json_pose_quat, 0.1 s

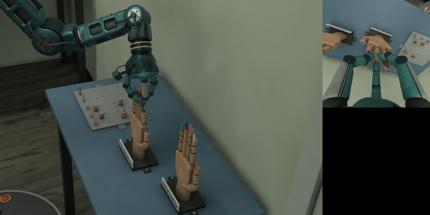R 561 51 232, 2 1 -100, -47 88 0, 9, tips 0 -13 149, 11 6 149, -11 6 150. Base. Camera 905 -1133 1088, -19 79 -58, 96 27 5
{"arm": {"position": [0.561, 0.051, 0.232], "rotation": [0.009, -0.241, 0.970, 0.001], "gripper": 0.009, "thumb": [0.000, -0.013, 0.149], "index": [0.011, 0.006, 0.149], "middle": [-0.011, 0.006, 0.150]}, "base": [0.000, 0.000, 0.000]}

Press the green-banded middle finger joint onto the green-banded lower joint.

{"arm": {"position": [0.560, 0.051, 0.230], "rotation": [0.007, -0.242, 0.970, 0.001], "gripper": 0.041, "thumb": [0.000, 0.015, 0.129], "index": [-0.022, -0.013, 0.117], "middle": [0.023, -0.013, 0.116]}}
